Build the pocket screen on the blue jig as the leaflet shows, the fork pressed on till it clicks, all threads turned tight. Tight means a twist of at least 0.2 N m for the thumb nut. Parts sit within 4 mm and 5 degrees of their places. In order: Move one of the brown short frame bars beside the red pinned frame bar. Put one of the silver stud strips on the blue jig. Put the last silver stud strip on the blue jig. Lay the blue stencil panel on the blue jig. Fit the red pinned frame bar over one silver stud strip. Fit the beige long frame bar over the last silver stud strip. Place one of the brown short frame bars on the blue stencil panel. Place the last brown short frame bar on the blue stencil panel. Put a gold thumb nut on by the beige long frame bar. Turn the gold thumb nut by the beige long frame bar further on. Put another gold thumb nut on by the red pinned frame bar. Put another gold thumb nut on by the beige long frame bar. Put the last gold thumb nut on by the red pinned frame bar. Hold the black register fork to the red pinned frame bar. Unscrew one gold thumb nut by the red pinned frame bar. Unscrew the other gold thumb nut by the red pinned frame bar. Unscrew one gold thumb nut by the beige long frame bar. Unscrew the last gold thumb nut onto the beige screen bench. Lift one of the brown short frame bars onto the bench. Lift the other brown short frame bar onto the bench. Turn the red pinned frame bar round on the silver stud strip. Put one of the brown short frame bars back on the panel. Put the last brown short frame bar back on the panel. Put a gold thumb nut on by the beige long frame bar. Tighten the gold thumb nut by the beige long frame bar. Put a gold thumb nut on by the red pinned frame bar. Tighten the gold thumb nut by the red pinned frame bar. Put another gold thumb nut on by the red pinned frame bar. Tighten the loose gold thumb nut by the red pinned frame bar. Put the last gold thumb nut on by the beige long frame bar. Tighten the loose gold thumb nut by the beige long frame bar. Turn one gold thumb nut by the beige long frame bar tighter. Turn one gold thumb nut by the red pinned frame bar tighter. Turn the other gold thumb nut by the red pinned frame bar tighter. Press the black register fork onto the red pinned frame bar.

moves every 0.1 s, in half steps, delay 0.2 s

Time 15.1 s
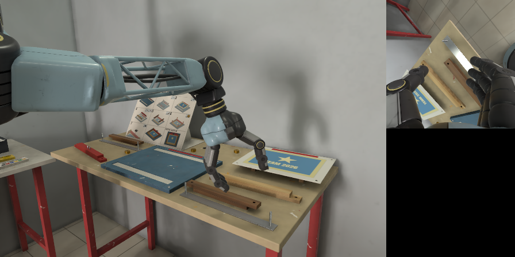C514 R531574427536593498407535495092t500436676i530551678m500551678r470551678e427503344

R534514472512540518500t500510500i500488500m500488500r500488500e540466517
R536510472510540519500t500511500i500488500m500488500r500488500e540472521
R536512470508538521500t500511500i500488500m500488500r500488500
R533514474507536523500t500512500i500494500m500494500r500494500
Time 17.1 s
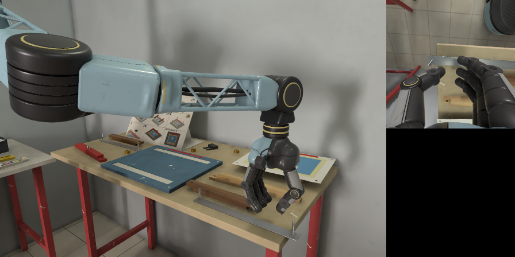C514 R549587411500600500421500561025t500475675i530523678m500523678r470523678e445504361

R541512460498478500500
R520516480500488500500
hold
hold
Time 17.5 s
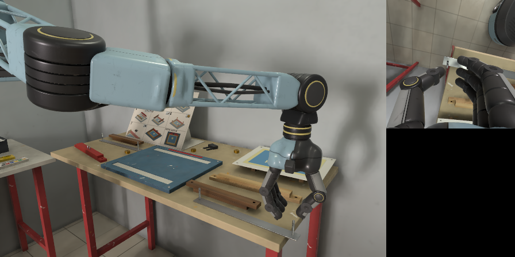C514 R559587402499600500411499546025t500475675i530523678m500523678r470524678e451501366

hold
R500514500
R500528500
R500536500
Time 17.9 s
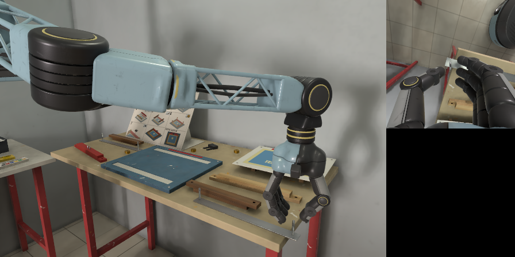C514 R559588402500600500411500545025t500475675i530523678m500523678r470524678e451501366

R500530500
R500518500
hold
hold
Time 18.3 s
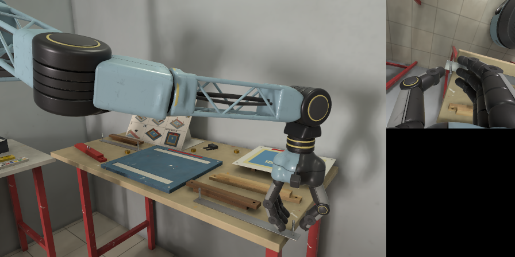C514 R559594401500600500411500545025t500475675i530523678m500523678r470524678e451504367

hold
Rt500502501i500496500m500496500r500497500
Rt500504501i500495500m500495500r500495500
Ri500495500m500495500
Rt500505500i500495500m500495500r500495500
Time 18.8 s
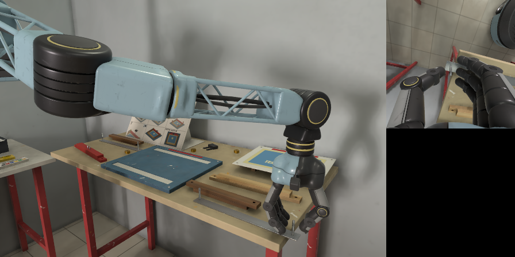C514 R560595401500600500411500545023t500475676i530522678m500522678r470522678e451504368

Rt500506500i500495500m500495500r500495500
Rt500506500i500495500m500495500r500495500
Rt500506500i500495500m500495500r500495500
Rt500506500i500495500m500495500r500495500
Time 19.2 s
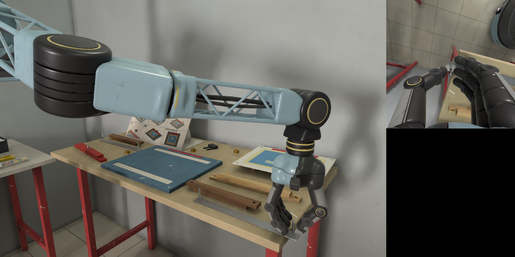C514 R560595401500600500411500545012t500481676i530516678m500516678r470517678e451504368

Rt500506500i500495500m500495500r500495500
Rt500506500i500495500m500499500r500495500
Rt500501500i500499500m500498500r500498500
Rt500508496i500497498m500494497r500497498
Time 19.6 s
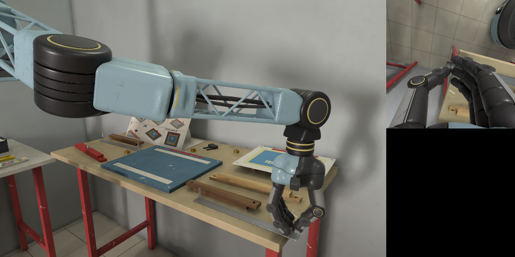C514 R560595401500600500411500545002t500487677i530510678m500512679r470511678e451504368

Rt500515492i500494497m500489496r500494497
Rt500521489i500491496m500487494r500491496
Rt500519490m500486494r500493497
R502498500i500495498m500484494r500495498
R513498493t500511495m500488496r500498500
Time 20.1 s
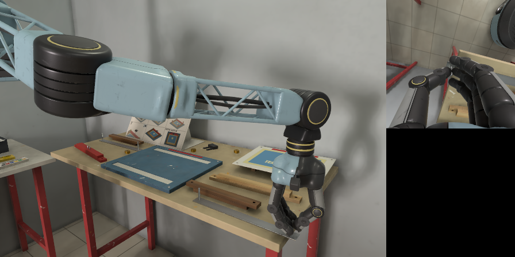C514 R560595401500600500411500545000t500491675i530504676m500513679r470504676e451504368

R528500487t500512494i500498499m500486495r500498500
R539500480
R541500479t500513493i500498500
R539498480m500484494
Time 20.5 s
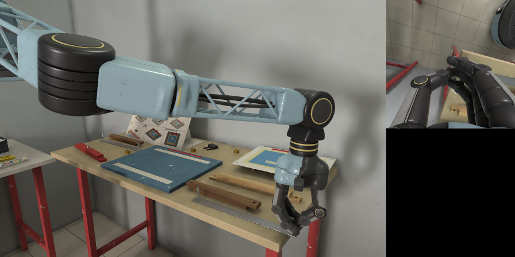C514 R562595400500600500411500545000t500497673i530500674m500513679r470500674e453504370

R532498484i500499500
R519498490t500508496i500502501m500486495r500502501
Rt500502499i500505502m500490497r500504502
R500500498t500496501i500507503m500493498r500507503
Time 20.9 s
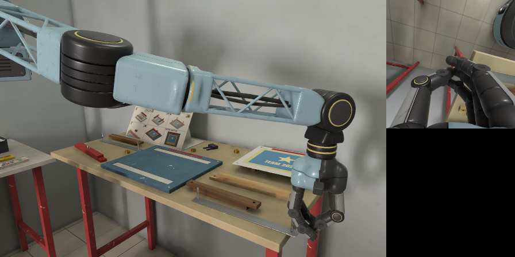C514 R570595396499600501411499545000t500497672i530498674m500513679r470499674e459502377

Rt500495501i500507503m500495498r500507503
hold
Rt500497501i500504501m500498499r500504501
Rt500491501i500509501m500504499r500508501
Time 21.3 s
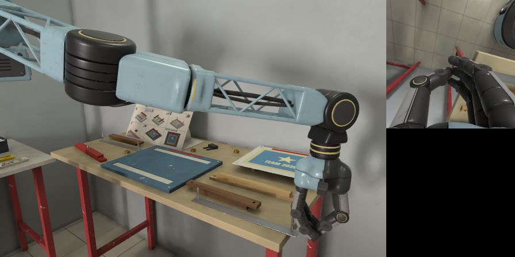C514 R571595396500600500411500545000t500493674i530504676m500512680r470505677e459501378

Rt500484502i500515501m500511500r500514501
Rt500483501i500516500m500513499r500515500
Ri500511500m500510500r500511500
hold
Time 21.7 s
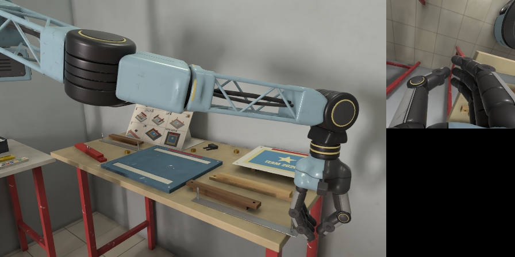C514 R571595396500600500411500545006t500485675i530513678m500515678r470513678e459502378

hold
Rt500499500
hold
Rt500501500m500499500
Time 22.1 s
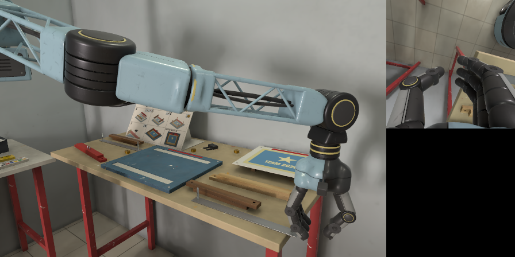C514 R571595396500600500411500545027t500474675i530523678m500524678r470524678e459502378

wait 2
R498480504500502500500
R491464511500504500500
R469462527498516500500e476498463
R449478542500526500500
R448492544500526500500
R462498534500518502500
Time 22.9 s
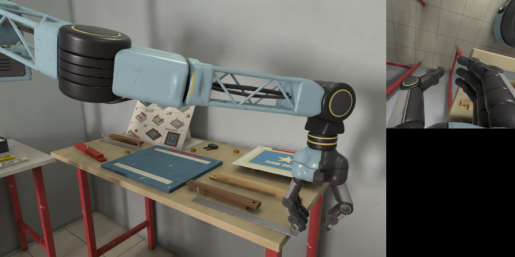C514 R568590398500600499413500549026t500474675i530523678m500523678r470524678e457500374

R480502520
R493502507502502502500
R498500500
hold
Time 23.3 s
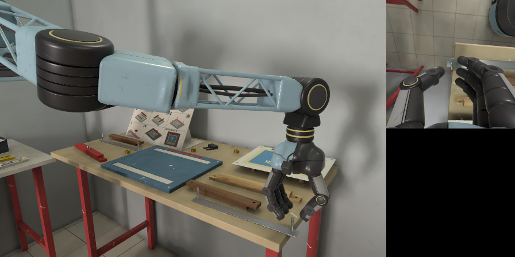C514 R560589405500600499420501560026t500474675i530523678m500523678r470524678e452502368

hold
R500512500
R500524500
R498532502
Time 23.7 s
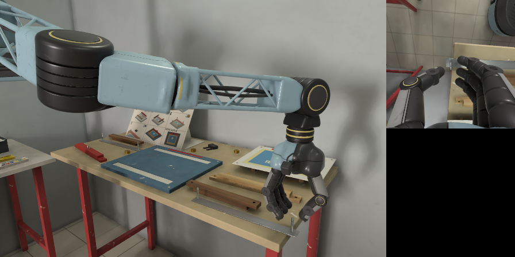C514 R560589405500600500420500560026t500474675i530523678m500523678r470524678e452502368

R498528502e502502502
R498518500
hold
hold
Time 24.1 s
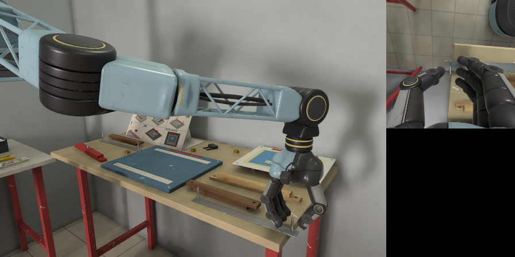C514 R560595405499600500420500560026t500474675i530523678m500523678r470524678e452504369

hold
Rt500502500i500497500m500496500r500496500
Rt500504500i500496500m500494500r500495500
Ri500496500r500495500
Rt500504501i500496500m500494500r500495500
Rt500504501i500496500m500494500r500495500
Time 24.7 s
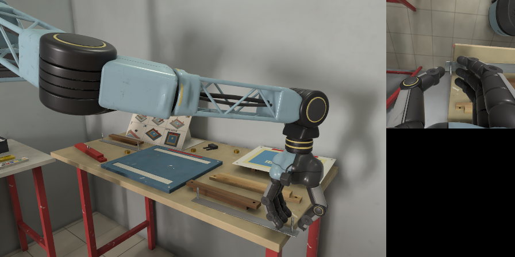C514 R560595405500600500420500560022t500475675i530522678m500521678r470521678e452504369

Rt500504500i500496500m500494500r500495500
Rt500505500i500496500m500494500r500495500
Rt500506500i500496500m500494500r500495500
Ri500496500m500499499r500495500
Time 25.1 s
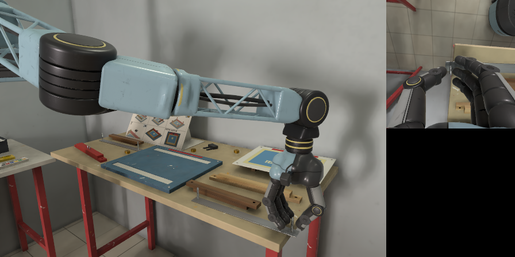C514 R560595405500600500420500560011t500480676i530517678m500514678r470515678e452504369

Rt500505500i500495500r500495500
Rt500501500i500495500r500495500
Ri500495500
Rt500502499i500501500r500499499
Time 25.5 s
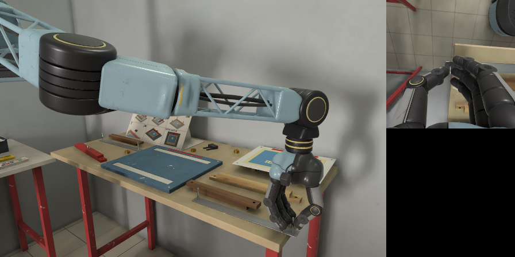C514 R560595405500600500420500560004t500485676i530512678m500512678r470510678e452504369

Rt500506498i500500499m500498499r500499499
Rt500508497i500499499m500497499r500498499
Rt500506497i500499499
Rt500505498i500499500
Rm500495499
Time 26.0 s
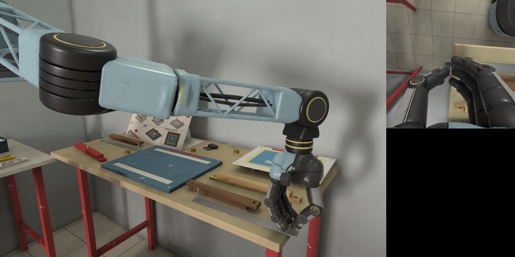C514 R560595405500600500420500560002t500487676i530510677m500512678r470506677e452504369

Ri500499500
hold
Rm500495498
Rt500504499m500496499
Rt500501500m500499500
Rt500499500i500501500m500501500
Rr500501500
Rt500499500i500502500m500501500r500502500
Rt500499500i500502500m500501500
Rt500497500i500504500m500503500r500504500
Rt500494500i500507501m500505500r500508501
Rr500510501
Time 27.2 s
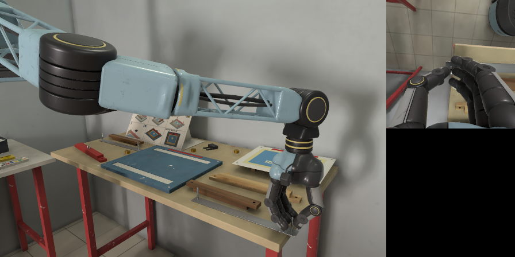C514 R560595405500600500420500560005t500486676i530510677m500514679r470506677e452504369

Ri500505501m500502500
hold
Rr500502500
hold
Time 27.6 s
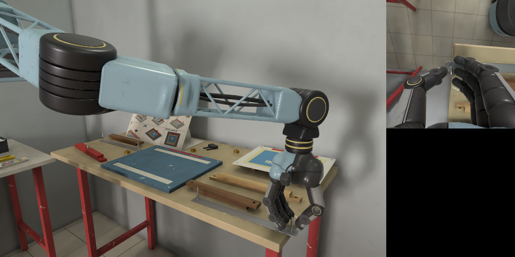C514 R560595405500600500420500560014t500481676i530516678m500518679r470516678e452504369

R502500502r500501500
R502500504
R502500504
hold
hold
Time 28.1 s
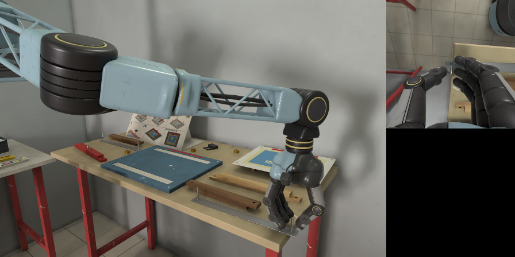C514 R560595405500600500420500560015t500480676i530517678m500518679r470517678e453504369

Rt500502500i500498500m500497499r500498500
Rt500505500i500495500m500494499r500495500
R500498500
Rt500505500i500495500m500495500r500495500
Rt500505500i500495500m500496500r500495500
